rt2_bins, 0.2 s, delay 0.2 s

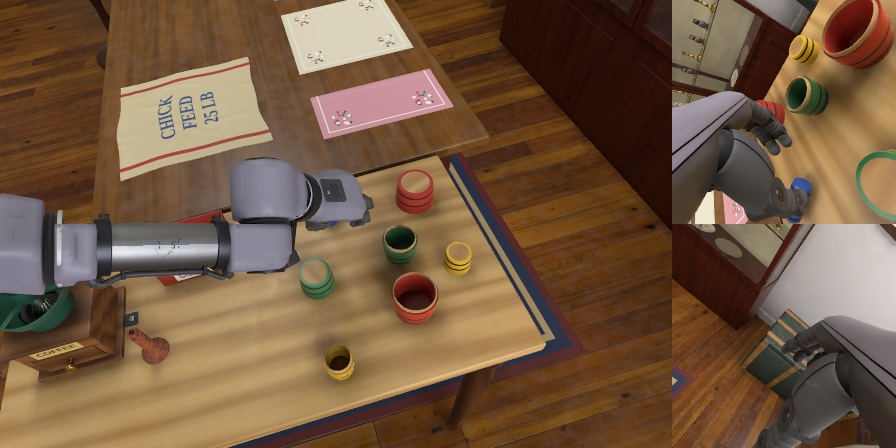R 622 -10 216, 0 0 -100, 100 0 0, 96, tips 15 -12 123, 26 105 124, 5 106 125, -16 106 122, -40 102 103. L 255 358 89, -6 42 -91, -99 7 10, 48, tips 15 -15 124, 23 -78 125, 5 -78 125, -11 -40 66, -27 -38 59. Base. Camera 172 -55 664, 12 57 -81, 93 -34 -11

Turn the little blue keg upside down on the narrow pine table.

0 128 128 128 128 128 128 0 128 128 128 128 128 128 128 128 128 128 128 128 128 128 128 131 138 124 142 123 153 126 128 128 128 128 128 128 128 128 128 128 128 128 128 128 128 128 128 128
